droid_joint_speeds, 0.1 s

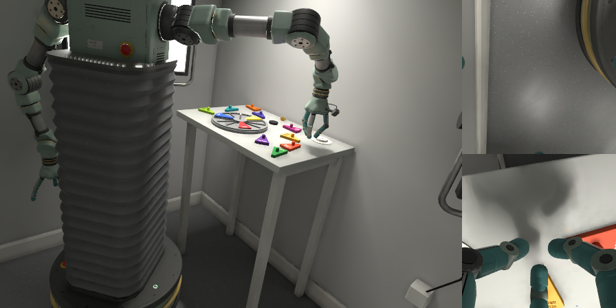R joints 51 104 -84 85 -96 69 38, 213 -698 919, 0 0 -100, -20 98 0, 22, tips 0 -19 147, 16 10 147, -16 10 147. L joints 7 42 -91 59 -164 20 -25, 106 387 456, 0 0 -100, 0 -100 0, 142, tips 0 82 147, 71 -41 147, -71 -41 147. Torso joints 430. Base. Camera -1027 -555 1288, 92 12 -38, 18 -97 13

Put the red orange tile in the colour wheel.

[0.00, 0.05, 0.05, 0.07, -0.03, 0.05, 0.02, 0.85, 0.000, 0.000, 0.000, 0.000, 0.000, 0.000, 0.000, 0.000, 0.000, 0.00, 0.00, 0.00, 0.00, 0.00, 0.00, 0.00, 0.00, 0.000, 0.000, 0.000, 0.000, 0.000, 0.000, 0.000, 0.000, 0.000, 0.000, 0.000, 0.000, 0.00]
